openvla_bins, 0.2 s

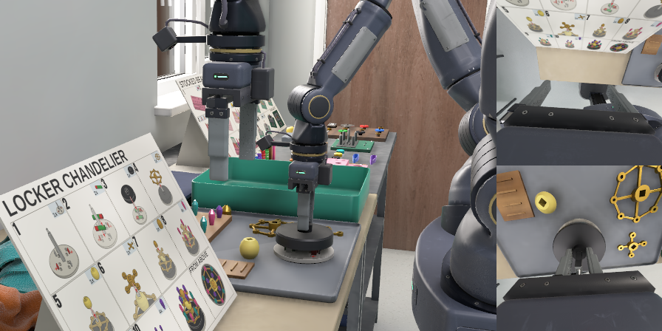R 109 106 1304, -2 98 21, 30 -20 93, 27. L -18 -7 844, -2 97 22, 27 -21 94, 110. Base. Camera 461, 2 -97 -22

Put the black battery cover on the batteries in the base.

128 137 130 128 128 128 0 128 128 128 128 128 128 255 128 128 128
